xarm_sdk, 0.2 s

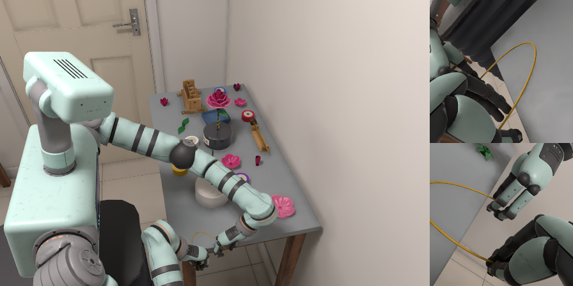R 345 -93 799, 1 1 -100, 98 -18 0, 0, tips 11 36 104, 17 40 105, 3 39 105. L 440 -61 799, 0 1 -100, 99 14 0, 20, tips 13 -23 104, 18 -56 105, 3 -56 105. Base. Camera 265 -609 1754, 18 72 -67, 97 -23 1
right.set_servo_cartesian([344.9, -92.7, 799.2, 179.7, -0.4, 79.7])
right.set_gripper_position(0)
right.move_thumb(11.3, 35.9, 103.7)
right.move_index(17.3, 39.8, 104.7)
right.move_middle(3.3, 38.8, 104.6)
left.set_servo_cartesian([440.4, -61.4, 799.3, 179.8, -0.4, 97.8])
left.set_gripper_position(216)
left.move_thumb(12.8, -22.7, 104.3)
left.move_index(17.9, -55.7, 105.3)
left.move_middle(3.4, -55.8, 105.1)
base.move(0.0, 0.0, 0.0)

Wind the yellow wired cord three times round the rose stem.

right.set_servo_cartesian([344.9, -92.6, 799.1, 179.7, -0.3, 79.7])
right.move_thumb(13.7, 44.9, 100.5)
right.move_index(16.6, 32.9, 102.0)
right.move_middle(3.7, 37.1, 103.3)
left.set_servo_cartesian([440.0, -60.8, 799.6, 179.8, -0.3, 97.8])
left.set_gripper_position(211)
left.move_thumb(12.8, -22.2, 105.0)
left.move_index(17.9, -55.1, 105.2)
left.move_middle(3.4, -55.8, 105.2)
base.move(0.2, 0.0, 0.0)
